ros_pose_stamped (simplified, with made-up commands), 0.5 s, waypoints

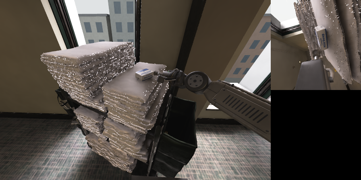R 474 75 1388, 75 64 -16, -13 -10 -99, 40. Base. Camera 28 155 1595, 82 3 -57, 4 -100 0
pose: {position: {x: 0.4740, y: 0.0747, z: 1.3881}, orientation: {x: -0.692, y: 0.320, z: -0.270, w: 0.588}}
gripper: {position: 0.0400}
base: {forward: 0.0000, left: 0.0000, turn_left: 0.000}

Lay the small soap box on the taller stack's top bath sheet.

pose: {position: {x: 0.5025, y: 0.1063, z: 1.3562}, orientation: {x: -0.696, y: 0.312, z: -0.263, w: 0.591}}
gripper: {position: 0.0000}
